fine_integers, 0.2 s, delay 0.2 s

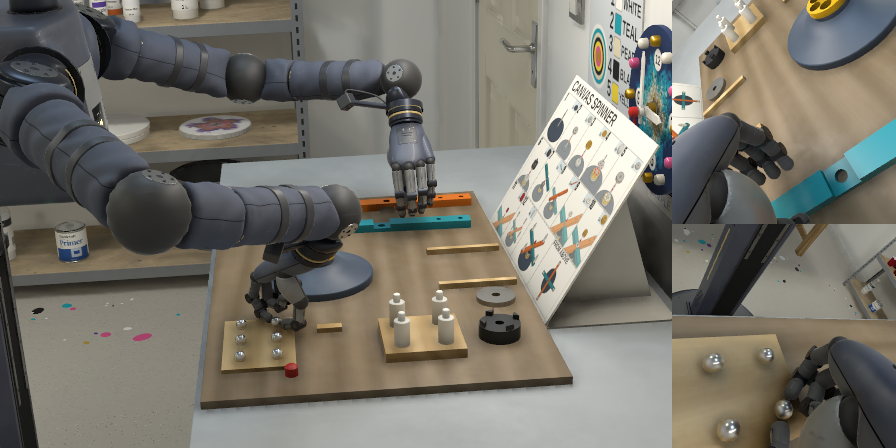R 382 -228 864, 0 0 -100, -71 70 0, 11, tips 17 29 106, 17 65 107, 6 44 74, -10 40 66, -22 39 60. L 608 141 907, 4 0 -100, 4 100 0, 40, tips 15 -19 124, 21 -74 126, 4 -74 125, -12 -75 122, -27 -77 109. Base. Camera 409 -1687 1569, 4 93 -35, 100 -6 -4
38207,-22795,86359,12157,-28940,-32,1065,1729,2877,10640,1749,6526,10732,627,4359,7444,-996,4000,6638,-2159,3916,6007,60767,14104,90724,682,30994,48,3988,1522,-1937,12430,2091,-7419,12551,415,-7432,12510,-1239,-7523,12171,-2748,-7678,10933,0,0,0

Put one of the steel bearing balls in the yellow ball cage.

38202,-22794,86345,12164,-28939,-30,376,1731,3285,10639,1772,5810,10762,625,4363,7458,-997,3999,6647,-2137,3919,6016,60770,14109,90723,682,30995,47,4014,1534,-1904,12434,2088,-7480,12569,413,-7480,12520,-1242,-7504,12167,-2742,-7662,10934,0,0,4
